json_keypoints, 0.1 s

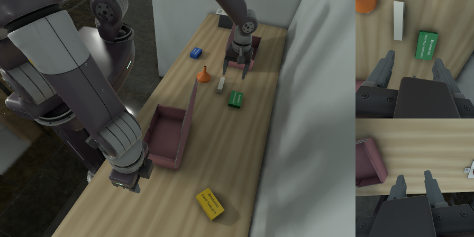R 327 -303 212, 0 0 -100, -1 -100 0, 36. L 535 263 144, 3 1 -100, 99 -12 3, 72. Base. Camera 470 -452 714, -15 58 -80, 97 26 0
{"right": {"points": [327.5, -303.3, 332.2, 327.4, -274.9, 212.3, 326.9, -330.9, 212.1]}, "left": {"points": [531.8, 261.8, 264.1, 580.9, 257.3, 145.4, 489.7, 268.3, 142.9]}, "base": [0.0, 0.0, 0.000]}

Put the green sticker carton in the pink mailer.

{"right": {"points": [328.7, -302.6, 332.1, 328.3, -274.2, 212.2, 327.8, -330.2, 212.0]}, "left": {"points": [553.0, 237.5, 255.6, 600.5, 232.5, 136.3, 509.3, 243.6, 135.0]}}
